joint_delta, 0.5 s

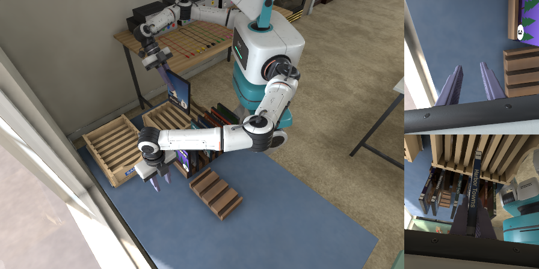R joints 99 22 -94 74 -44 82 101, 441 15 1028, -39 49 -78, -78 -62 -1, 14. L joints 99 55 -104 69 -83 86 -46, 538 440 928, 0 0 -100, -85 -52 0, 38. Torso joints 354. Base. Camera 460 867 1693, -11 -63 -77, -98 18 -1

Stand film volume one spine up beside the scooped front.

R547623498722451569440496
